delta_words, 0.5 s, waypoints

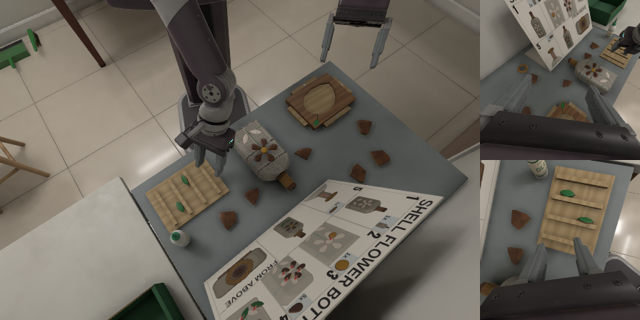R -88 598 239, -16 91 -39, -88 5 48, 47. L 231 430 422, -18 60 -78, -92 16 35, 94. Base. Camera 675, -2 92 39, 100 2 0

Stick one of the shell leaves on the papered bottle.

R left 63 down 11 near 9 tipaway 4 cw 25 L right 0 B500500500
